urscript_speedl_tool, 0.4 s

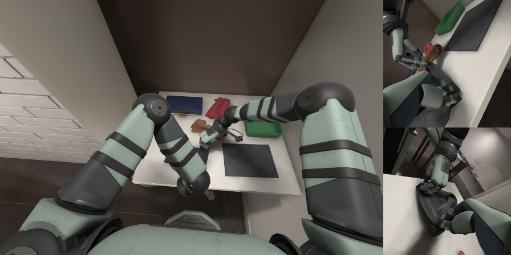R 68 608 326, -4 100 -2, -94 -5 -33, 0, tips 12 37 104, 21 38 104, 5 41 105, -9 36 47. L 31 658 210, 0 100 0, -33 1 -94, 0, tips 12 -31 105, 20 -41 105, 6 -41 106, -8 -34 53. Base. Head 5 54. Camera 672, 0 81 58, 100 0 0

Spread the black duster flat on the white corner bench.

speedl(in_tool([0.000, 0.000, 0.000, 0.00, 0.00, 0.00]), a=5) # right
rq_move(255) # right
set_thumb([0.000, 0.000, 0.000]) # right
set_index([0.000, 0.000, 0.000]) # right
set_middle([0.000, 0.000, 0.000]) # right
set_ring([0.000, 0.000, 0.000]) # right
speedl(in_tool([0.000, 0.000, 0.002, 0.00, 0.00, 0.00]), a=5) # left
rq_move(255) # left
set_thumb([0.000, 0.000, 0.000]) # left
set_index([0.000, 0.000, 0.000]) # left
set_middle([0.000, 0.000, 0.000]) # left
set_ring([0.000, -0.001, -0.009]) # left
set_base([0.000, 0.000, 0.000])
set_head([0.00, 0.00])
